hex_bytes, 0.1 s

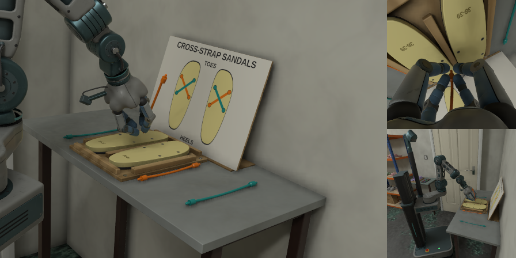R -107 399 1246, 30 85 43, 41 -52 75, 16, tips 0 -18 158, 18 0 157, 0 17 159, -17 0 159. Base. Camera 490, 3 30 95, 100 -10 0

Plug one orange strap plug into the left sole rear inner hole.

87D8048367FF797676FD1800800800800800800800800800800800800800800800
